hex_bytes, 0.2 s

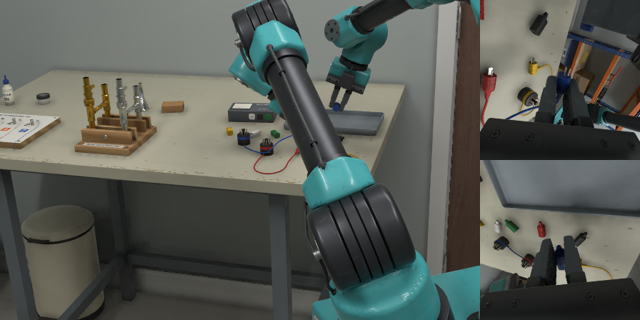R 209 608 1789, -34 94 9, 91 35 -21, 14. L 148 605 1705, 79 59 -13, 58 -80 -12, 13. Camera 699, -2 39 92, 100 5 0

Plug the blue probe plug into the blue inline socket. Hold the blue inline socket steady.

7E87D18118807EB7CCFFE8218538DA6A07F2810FFF
